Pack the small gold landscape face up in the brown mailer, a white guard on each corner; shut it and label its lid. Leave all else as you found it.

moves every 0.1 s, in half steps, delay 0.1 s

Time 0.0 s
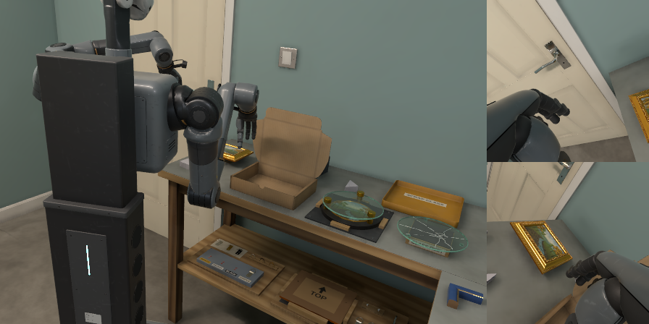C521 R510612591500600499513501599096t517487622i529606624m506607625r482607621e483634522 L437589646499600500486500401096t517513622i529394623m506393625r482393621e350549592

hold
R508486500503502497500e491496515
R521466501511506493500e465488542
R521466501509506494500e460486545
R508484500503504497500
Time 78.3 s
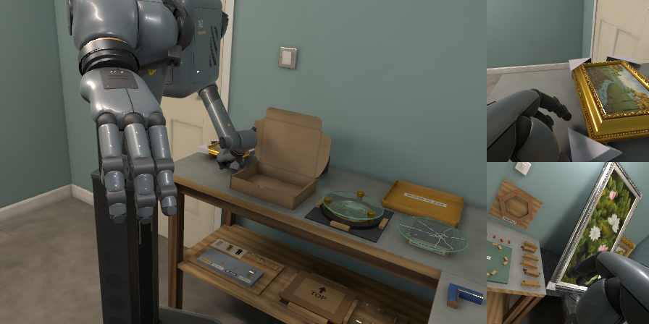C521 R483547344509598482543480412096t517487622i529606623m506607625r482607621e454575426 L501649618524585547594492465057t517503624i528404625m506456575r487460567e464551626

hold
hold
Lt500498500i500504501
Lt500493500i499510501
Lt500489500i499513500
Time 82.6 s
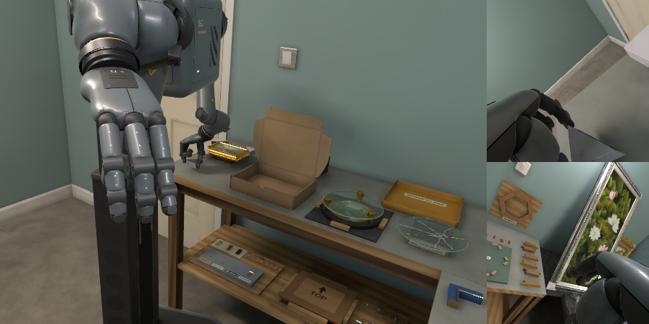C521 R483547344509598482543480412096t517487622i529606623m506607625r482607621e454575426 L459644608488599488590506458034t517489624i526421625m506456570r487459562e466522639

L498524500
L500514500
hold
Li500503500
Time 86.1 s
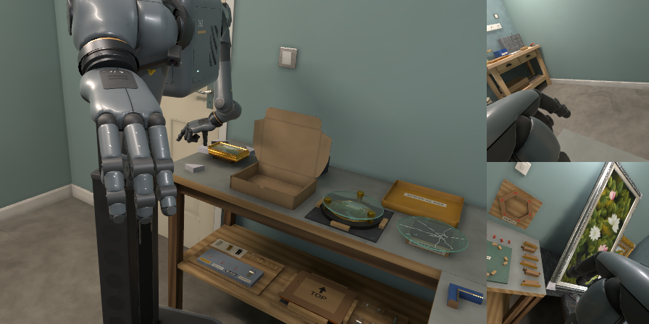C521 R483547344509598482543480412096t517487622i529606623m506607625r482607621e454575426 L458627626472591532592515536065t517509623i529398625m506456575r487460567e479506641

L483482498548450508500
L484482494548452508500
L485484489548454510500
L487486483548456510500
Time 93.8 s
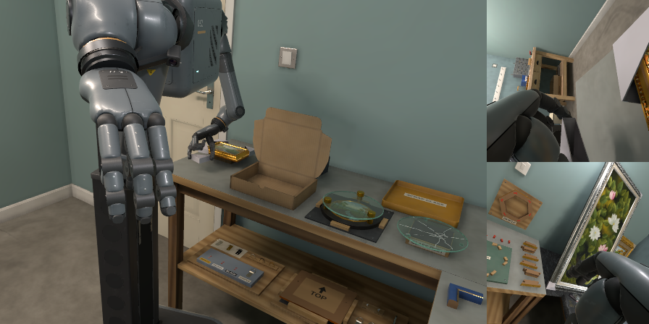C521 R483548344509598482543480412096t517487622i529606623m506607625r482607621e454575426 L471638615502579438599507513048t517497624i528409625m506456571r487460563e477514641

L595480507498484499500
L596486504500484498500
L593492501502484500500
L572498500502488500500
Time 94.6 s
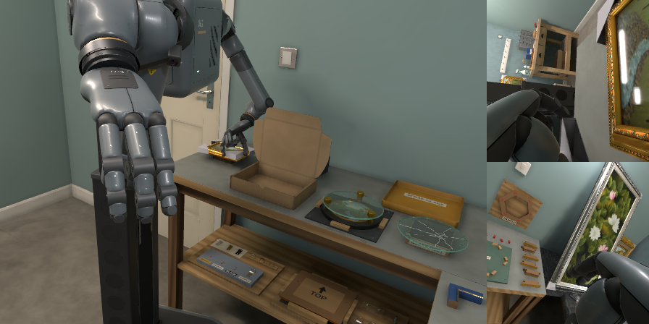C521 R483547344509598482543480412096t517487622i529606623m506607625r482607621e454575426 L503633616514579440595507531048t517497624i528409625m506456571r487460563e483516640

hold
L499522502496498501500
L499542504494496500500
L500546508494498500500
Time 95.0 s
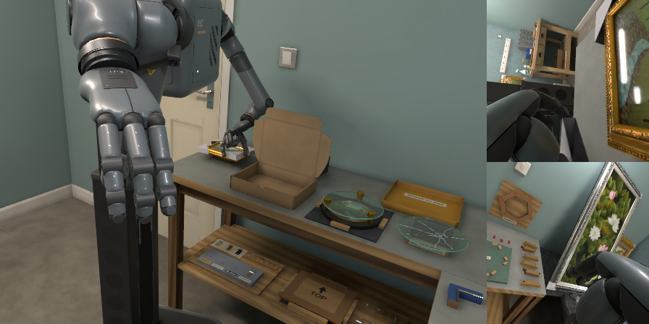C521 R483547344509598482543480412096t517487622i529606623m506607625r482607621e454575426 L503635617514578439595507531048t517497624i528409625m506456571r487460563e482519640

L504540515
L510524522
L513506528
L509496527
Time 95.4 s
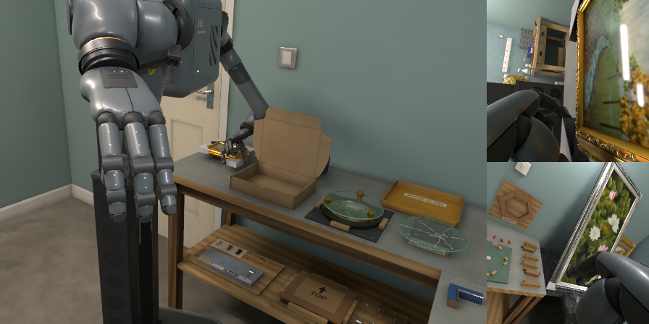C521 R483547344509598482543480412096t517487622i529606623m506607625r482607621e454575426 L504643620515576437594508532048t517497624i528409625m506456571r487460563e482530638

L502492524
L498490523
L495492522
L495496520
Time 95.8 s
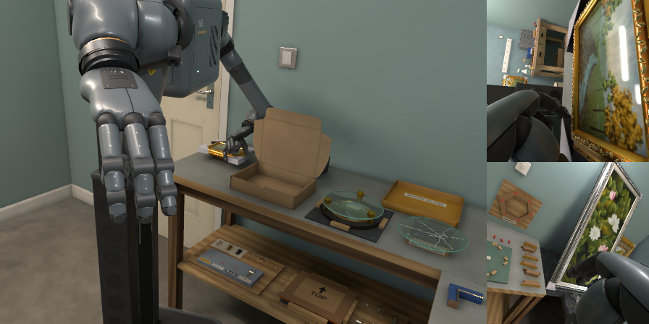C521 R483547344509598482543480412096t517487622i529606623m506607625r482607621e454575426 L505642626515577437594508532048t517497624i528409625m506456571r487460563e482530638

L496498517
L497500513
L497504513
L497504511
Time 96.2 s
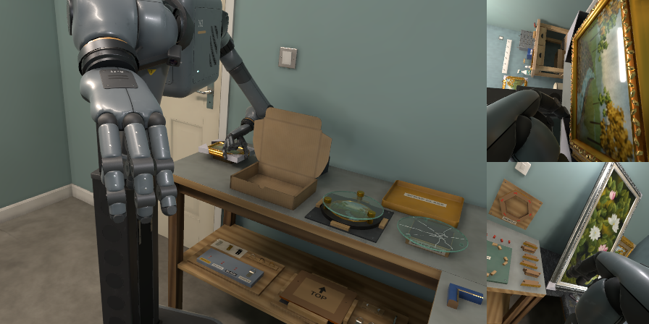C521 R483547344509598482543480412096t517487622i529606623m506607625r482607621e454575426 L504641629515577437594508532048t517497624i528409625m506456571r487460563e482531638

L497502511
hold
hold
hold
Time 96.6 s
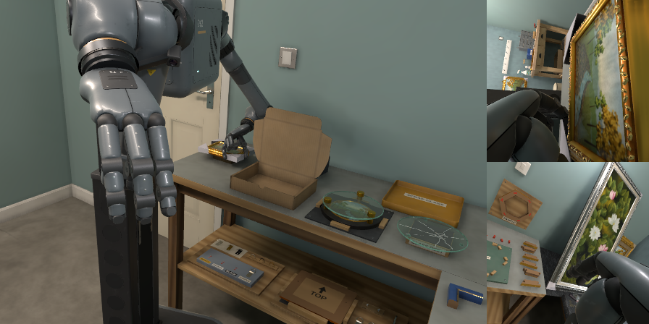C521 R483548344509598482543480412096t517487622i529606623m506607625r482607621e454575426 L504642631515576437594508532048t516497624i528409625m506456571r487460563e483532637

L499502504
L500502506
L502502508
hold
L501500504
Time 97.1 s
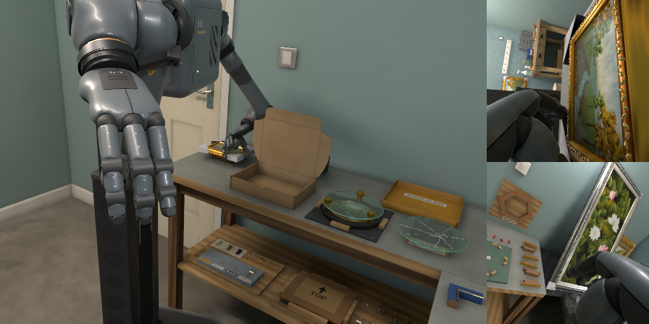C521 R483548344509598482543480412096t517487622i529606623m506607625r482607621e454575426 L504642632515577437594508532048t516497624i528409625m506456571r487460563e483532637

L501500504
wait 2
Lt502498500
Lt501499500i500501500
Lt500501500i500499500
Lt499502500i500499500
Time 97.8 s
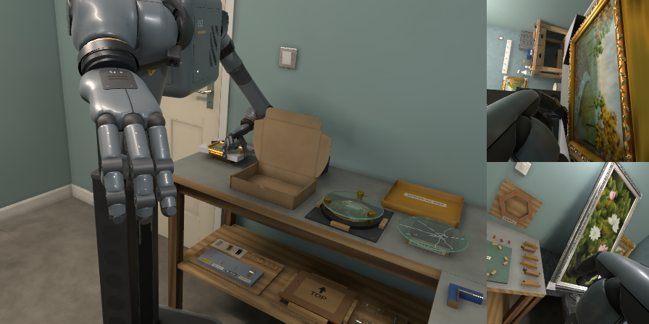C521 R483548344509598482543480412096t517487622i529606623m506607625r482607621e454575426 L504642632515577438594508532048t516497624i528409625m506456571r487460563e483532637

Lt499503500i500498500
Lt500503500i500498500
Lt500506500i500494500m500500501r500500501
Lt501509500i501492500m500500502r500500502
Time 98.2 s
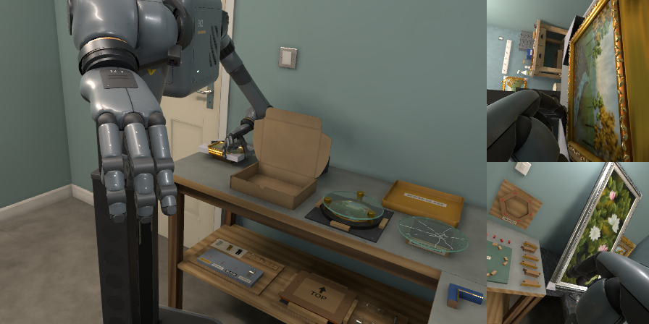C521 R483547344509598482543480412096t517487622i529606623m506607625r482607621e454575426 L504642633515577438594508532052t515500624i528406625m506456571r487460563e483532637

Lm500500503
Lr500500502
Lt501502500
Lr500500501
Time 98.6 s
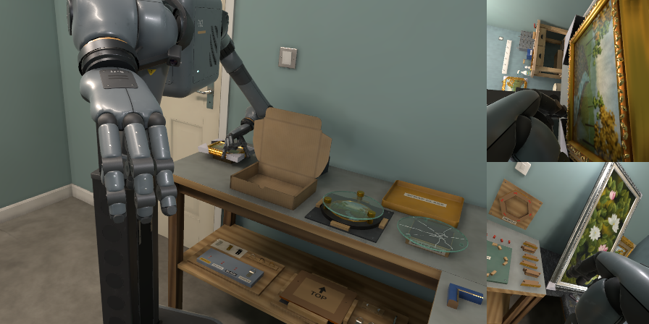C521 R483547344509598482543480412096t517487622i529606623m506607625r482607621e454575426 L504642633515577437594508532065t517509623i529398625m506456574r487460566e483532637

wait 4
L500496500
L500476500
L500452502500502500500
L501438512503512497500
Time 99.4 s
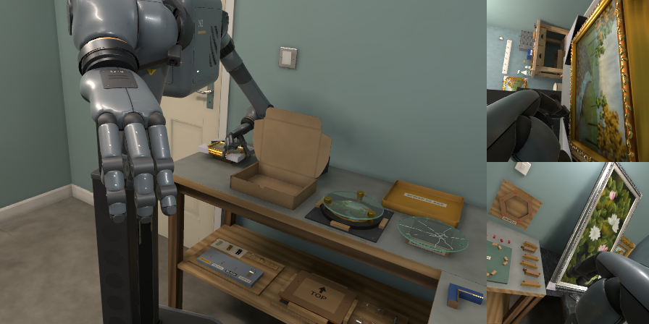C521 R483547344509598482543480412096t517487622i529606623m506607625r482607621e454575426 L504640632515577437594508532065t517509623i529398625m506456574r487460566e483530638

L505436521504524493500
L512440530506536490500
L519448532505542488500
L523460525505538488500
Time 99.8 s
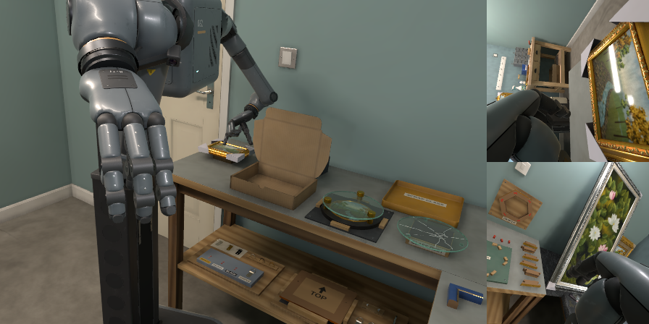C521 R483547344509598482543480412096t517487622i529606623m506607625r482607621e454575426 L505626637508578438599502516065t517509623i529398625m506456574r487460566e485515640

L531468517503532487500
L544470509502532485500
L559472504501536481500
L581474494500538477500
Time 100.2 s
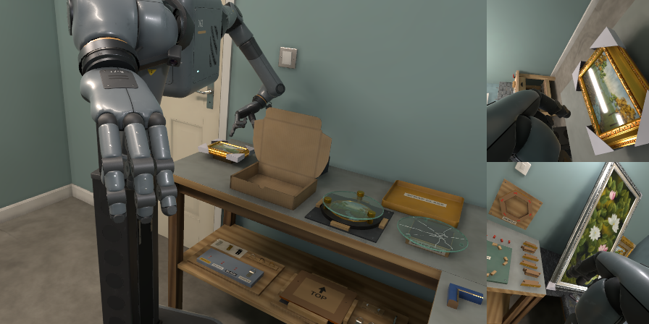C521 R483547344509598482543480412096t517487622i529606623m506607625r482607621e454575426 L512619641500579439599492489065t517509623i529398625m506456574r487460566e490506640

L597476483500538475500
L603484474498534476500
L603490467495530474500
L600494462495524474500
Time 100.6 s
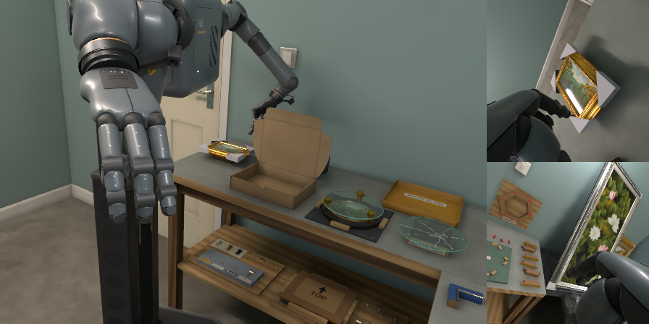C521 R483547344509598482543480412096t517487622i529606623m506607625r482607621e454575426 L532614638496579439589475462065t517509623i529398625m506456574r487460566e493505639

L594494457496522476500
L593496451496520478500
L594496449495518479500
L591496446495514479500
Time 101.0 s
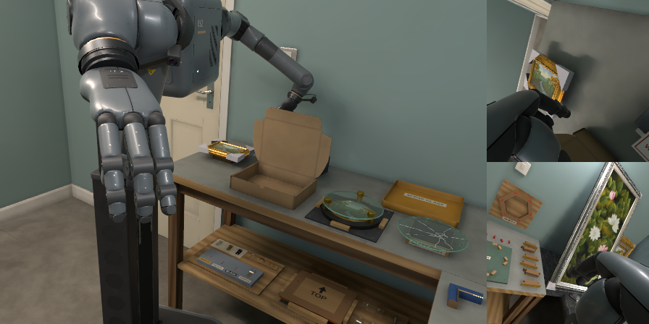C521 R483547344509598482543480412096t517487622i529606623m506607625r482607621e454575426 L553613629499577437575458448065t517509623i529398625m506456574r487460566e497515638

L589498444495514479500
L586496441495514479500
L585496437493514481500
L582496434493512481500
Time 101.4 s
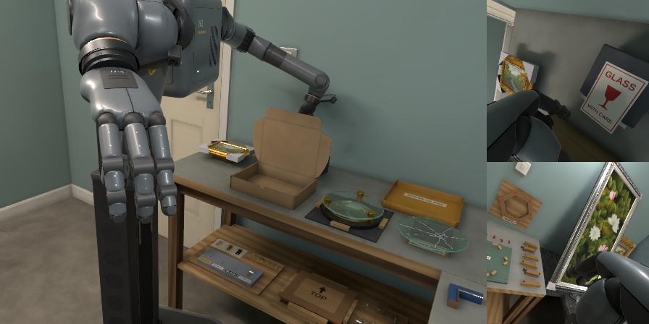C521 R483547344509598482543480412096t517487622i529606623m506607625r482607621e454575426 L573612616503574433561445442065t517509623i529398625m506456574r487460566e503525635

L579496430493512481500
L577494429494512483500
L574492425494512483500
L571492422492512484500
